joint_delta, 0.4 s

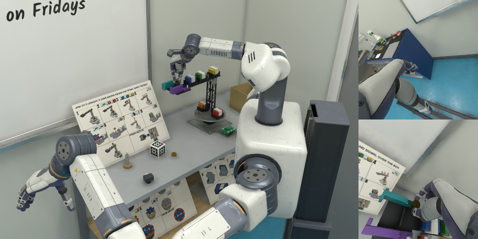R joints 29 105 -26 94 76 -67 51, 446 -657 296, 0 0 -100, 67 -74 0, 9, tips 13 30 125, 19 63 126, 7 45 69, -10 42 62, -22 41 55. L joints 80 55 -52 100 65 -91 36, 599 309 332, 0 0 -100, -100 0 0, 96, tips 15 12 123, 21 -106 124, 4 -106 125, -13 -107 122, -28 -104 102. Torso joints 630. Base. Camera 121 1047 1039, 16 -86 -48, -98 -19 1

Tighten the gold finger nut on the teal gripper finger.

R500500500500500499500506t505496500i495505500m500500500r500500500l500500500
